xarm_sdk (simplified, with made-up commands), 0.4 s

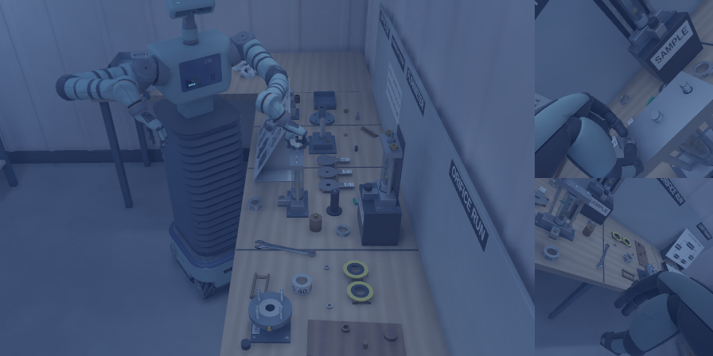R 470 -350 310, -1 1 -100, 94 34 0, 31, tips 13 18 104, 20 61 105, 5 61 106. L 649 95 215, 0 0 -100, -57 -82 0, 5, tips 15 -25 91, 15 -49 92, 6 -38 53. Base. Camera 1922 -783 1148, -71 42 -56, 53 85 -4
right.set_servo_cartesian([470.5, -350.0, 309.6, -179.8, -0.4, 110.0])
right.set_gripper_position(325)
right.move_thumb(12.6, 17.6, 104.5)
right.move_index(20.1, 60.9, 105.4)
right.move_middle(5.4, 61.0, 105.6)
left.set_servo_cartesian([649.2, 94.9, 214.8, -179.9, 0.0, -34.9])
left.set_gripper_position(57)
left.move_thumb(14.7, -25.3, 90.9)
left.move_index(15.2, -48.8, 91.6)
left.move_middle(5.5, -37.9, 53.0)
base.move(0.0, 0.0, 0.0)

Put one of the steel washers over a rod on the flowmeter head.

right.set_servo_cartesian([470.5, -349.9, 309.6, -179.8, -0.4, 110.0])
right.set_gripper_position(326)
right.move_thumb(12.4, 17.5, 104.6)
right.move_index(20.3, 60.6, 105.9)
right.move_middle(5.4, 61.1, 105.5)
left.set_servo_cartesian([649.4, 94.8, 209.1, -179.9, -0.1, -34.9])
left.set_gripper_position(0)
left.move_thumb(15.7, -31.6, 88.3)
left.move_index(16.1, -43.1, 88.2)
left.move_middle(5.5, -37.9, 52.9)
base.move(0.0, 0.2, 0.0)
